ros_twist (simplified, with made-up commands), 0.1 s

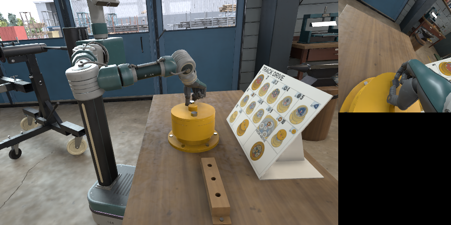R 544 -169 133, -1 1 -100, 26 97 0, 10, tips 18 28 107, 18 63 108, 7 44 74, -10 40 66, -22 40 59. Base. Camera 687 -963 453, -27 87 -40, 96 27 -6

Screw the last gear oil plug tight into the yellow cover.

twist: {linear: {x: 0.001, y: -0.007, z: -0.001}, angular: {x: -0.05, y: -0.03, z: -1.70}}
gripper: {position: 0.000}
thumb: {thumb_x: 0.013, thumb_y: 0.067, thumb_z: -0.044}
index: {index_x: 0.016, index_y: -0.056, index_z: -0.043}
middle: {middle_x: 0.000, middle_y: 0.000, middle_z: 0.000}
ring: {ring_x: 0.000, ring_y: 0.000, ring_z: 0.000}
little: {little_x: 0.000, little_y: 0.000, little_z: 0.000}
cmd_vel: {linear: {x: 0.000, y: 0.000}, angular: {z: 0.00}}
